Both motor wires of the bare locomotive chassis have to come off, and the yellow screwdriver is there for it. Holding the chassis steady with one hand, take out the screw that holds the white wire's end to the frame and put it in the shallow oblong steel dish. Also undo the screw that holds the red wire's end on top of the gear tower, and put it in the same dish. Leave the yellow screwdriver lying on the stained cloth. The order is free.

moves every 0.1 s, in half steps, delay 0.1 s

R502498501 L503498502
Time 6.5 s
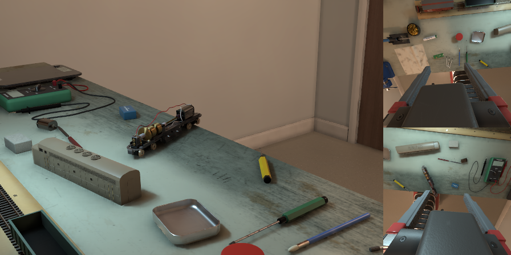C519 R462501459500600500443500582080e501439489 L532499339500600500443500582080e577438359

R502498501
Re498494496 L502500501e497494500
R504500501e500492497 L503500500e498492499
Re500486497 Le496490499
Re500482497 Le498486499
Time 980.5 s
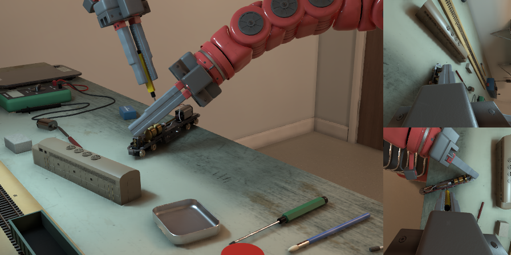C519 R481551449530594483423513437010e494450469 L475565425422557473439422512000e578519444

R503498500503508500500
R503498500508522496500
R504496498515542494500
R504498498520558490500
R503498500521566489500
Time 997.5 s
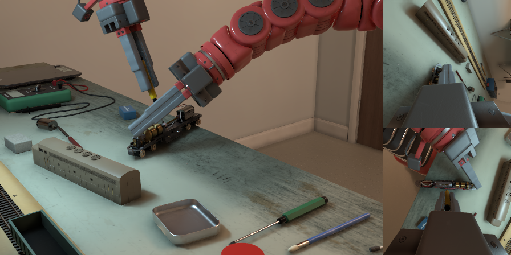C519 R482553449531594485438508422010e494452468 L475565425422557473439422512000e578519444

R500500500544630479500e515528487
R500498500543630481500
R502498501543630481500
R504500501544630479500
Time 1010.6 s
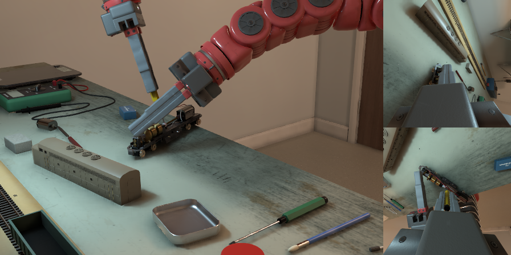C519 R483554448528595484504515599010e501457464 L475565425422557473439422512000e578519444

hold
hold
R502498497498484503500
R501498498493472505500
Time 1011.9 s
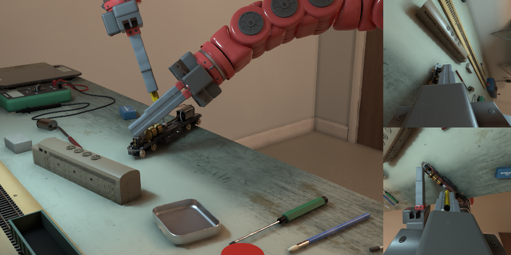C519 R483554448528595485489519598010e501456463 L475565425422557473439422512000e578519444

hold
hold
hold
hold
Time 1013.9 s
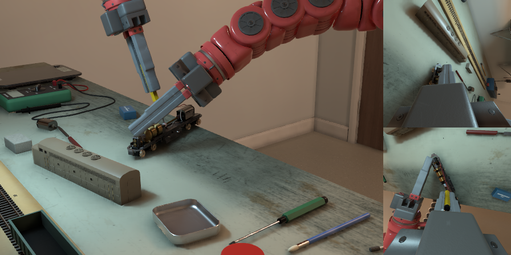C519 R483554448529595484453528584010e500456464 L475565425422557473439422512000e578519444

hold
hold
hold
R503498500496486505500
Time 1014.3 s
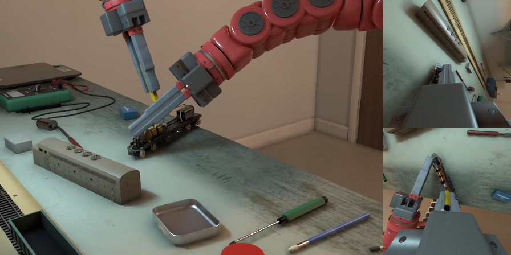C519 R483554448529594484453529583010e500456464 L475565425422557473439422512000e578519444

R503498500492474507500
R503498500492474507500
hold
hold
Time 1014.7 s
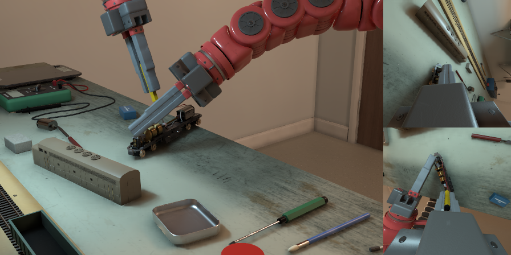C519 R482554448528595484444530577010e500455465 L475565425422557473439422512000e578519444

hold
hold
hold
hold
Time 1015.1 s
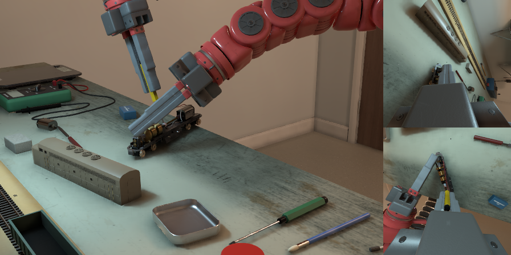C519 R483554448528595484442530576010e500455465 L475565425422557473439422512000e578519444

R503498500496484502500
R503498500492472504500
R504498501492474504500
hold
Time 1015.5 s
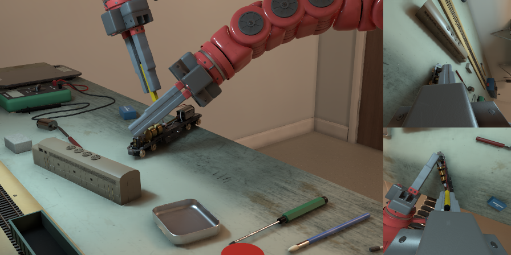C519 R483554448528595484437531571010e499455465 L475565425422557473439422512000e578519444

hold
R503500500500498500500
hold
hold
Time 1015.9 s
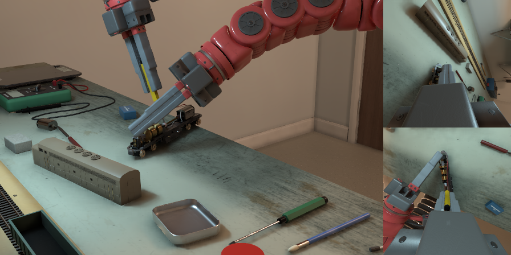C519 R483554448528595484432532566010e499454465 L475565425422557473439422512000e578519444

hold
hold
R501500498496486502500
R501500498492474504500
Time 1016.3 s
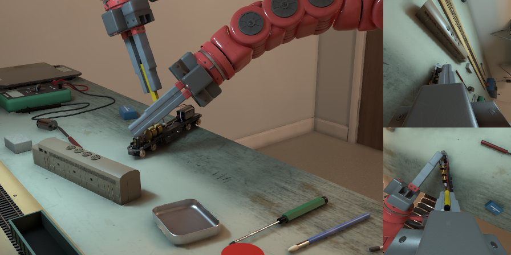C519 R483554448528595484432532566010e499455465 L475565425422557473439422512000e578519444

R501500498492474504500
hold
hold
R503498500499498502500
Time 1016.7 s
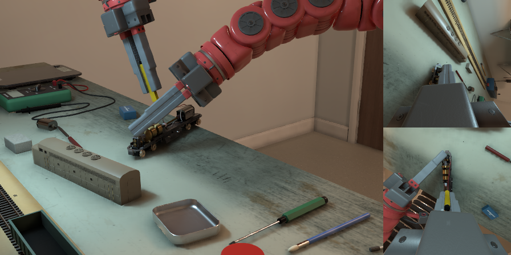C519 R483554448529594484424533556010e498455465 L475565425422557473439422512000e578519444

hold
hold
hold
hold
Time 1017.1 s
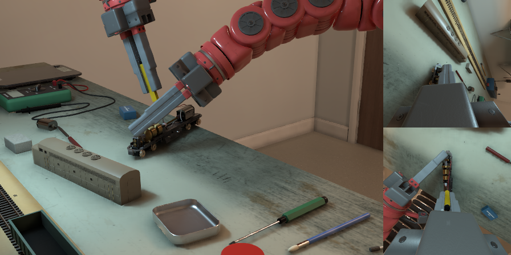C519 R483554448529594484423533555010e498454466 L475565425422557473439422512000e578519444

R503498500496486502500
R503500500492474504500
R503500500492474504500
hold
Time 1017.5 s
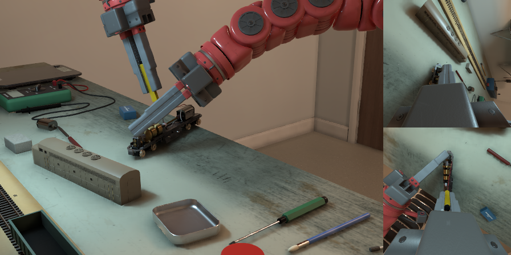C519 R483554448529594484420533550010e498454466 L475565425422557473439422512000e578519444

hold
hold
hold
hold
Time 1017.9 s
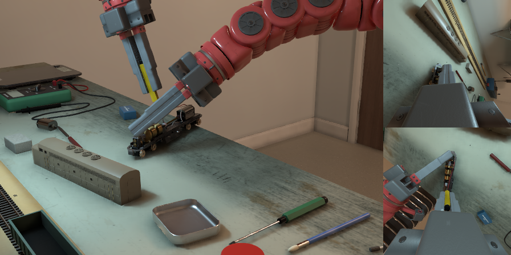C519 R483554448529594484416533543010e498454466 L475565425422557473439422512000e578519444

R504498501495486503500
R503498500492472504500
R503498500492474504500
hold
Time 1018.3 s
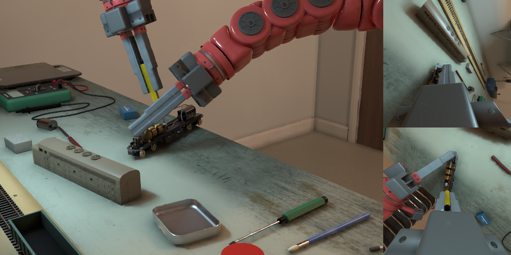C519 R483554448529594484413533537010e498454466 L475565425422557473439422512000e578519444

hold
R500500500499498502500
hold
hold
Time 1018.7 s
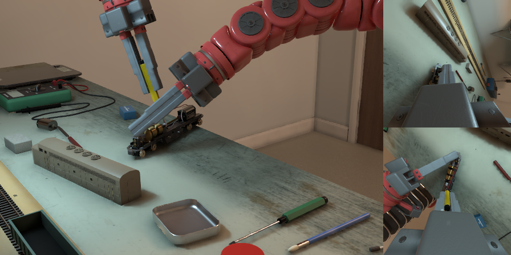C519 R483554448530594484411533530010e497454466 L475565425422557473439422512000e578519444

R502498501
hold
hold
hold
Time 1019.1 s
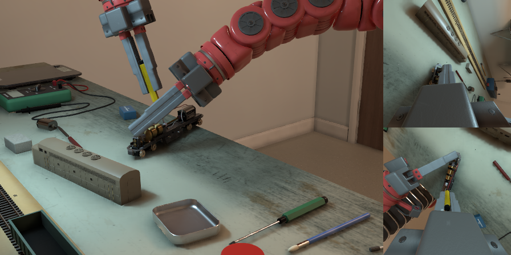C519 R483554448529594483411533530010e497454466 L475565425422557473439422512000e578519444

hold
R501498498496486502500
R501498498492472504500
R502498497493474505500
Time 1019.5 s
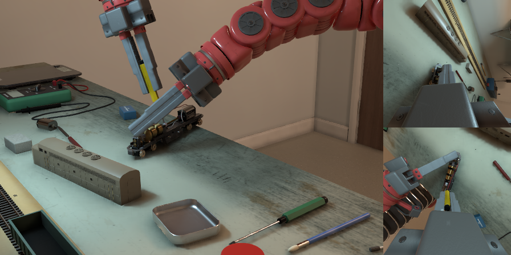C519 R483554448529594483410533529010e497454466 L475565425422557473439422512000e578519444

R503498500495484503500
hold
hold
hold
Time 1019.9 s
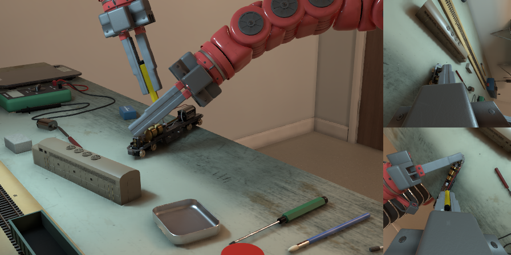C519 R483555448529594484407532517010e497454466 L475565425422557473439422512000e578519444

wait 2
R502494501
R499492502
R498490503
R496492502
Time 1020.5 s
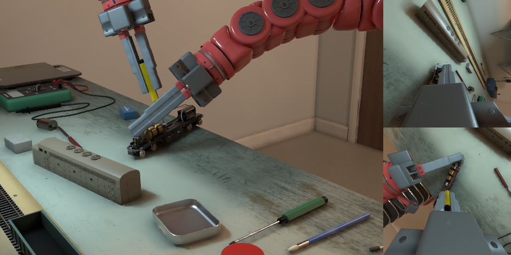C519 R482554448530594483407532517010e497453467 L475565425422557473439422512000e578519444

R499494502
hold
hold
R501496498512534494500
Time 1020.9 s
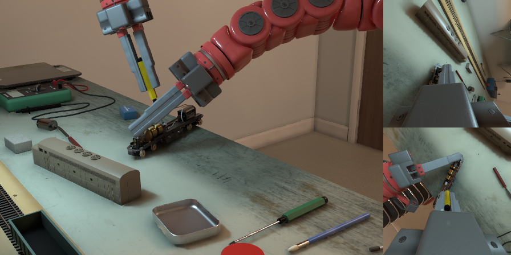C519 R482553448530594483407532517010e496453467 L475565425422557473439422512000e578519444

R503496500521570489500
R503498500531598483500
R504498498535608482500
R503498500536610480500
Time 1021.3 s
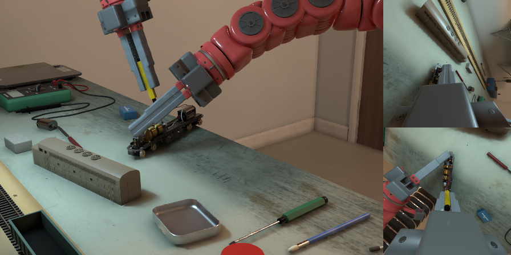C519 R481553448529594483422533553010e497454466 L475565425422557473439422512000e578519444

R504498501536610480500
R503498502535612482500
R502498501532606482500
R504498501523578487500
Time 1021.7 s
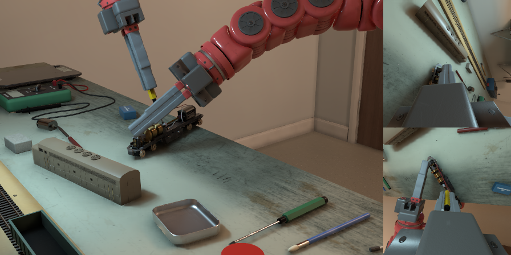C519 R482553448529594484473524593010e499456465 L475565425422557473439422512000e578519444

hold
hold
hold
hold
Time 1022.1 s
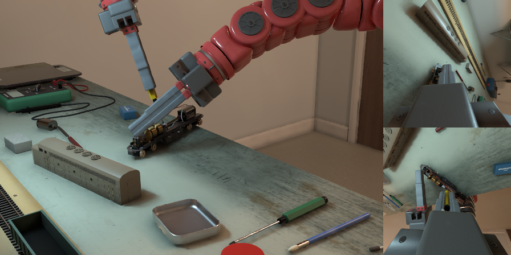C519 R482553449529594483499518598010e500457465 L475565425422557473439422512000e578519444

hold
R504496498502500501500
hold
R505496497503500502500
R504498498503500502500
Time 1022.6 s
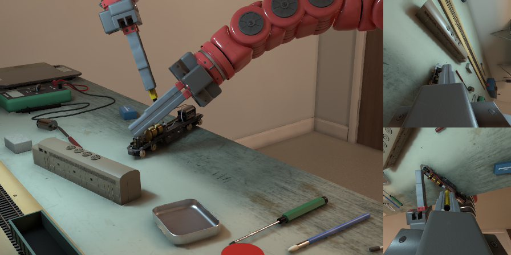C519 R482553448529594484499517599010e501456464 L475565425422557473439422512000e578519444

R504498498503500502500
R504498498503500502500
hold
hold
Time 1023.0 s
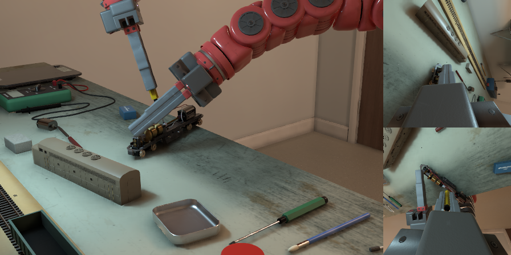C519 R482553448528595485499516599010e501456463 L475565425422557473439422512000e578519444

hold
hold
R504496501
R506498499
hold
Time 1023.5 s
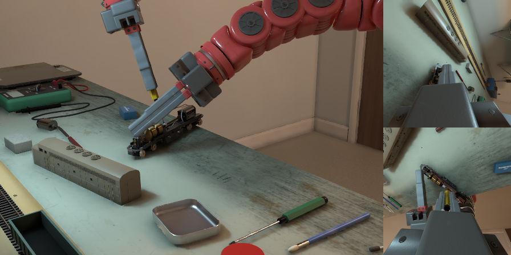C519 R483553448527595486499515599010e502455463 L475565425422557473439422512000e578519444

R504500498
hold
R503500500
R503500500
hold
